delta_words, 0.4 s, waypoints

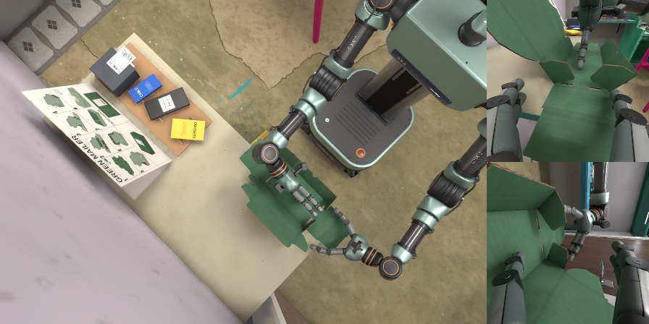R 220 1391 28, 62 36 -70, 25 -93 -26, 126, tips 0 -75 146, 12 74 147, -12 74 147. L 288 1441 -52, -79 34 51, 56 6 83, 126, tips 0 74 146, 12 -73 147, -12 -73 147. Base. Camera 2337, 0 99 13, 100 0 0

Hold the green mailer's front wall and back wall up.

R down 9 away 2 tipaway 1t500484491i500500500m500500500 L right 1 down 7 away 19 tipaway 5 cw 11 tipleft 1t500500500i500500500m500500500 B501501500
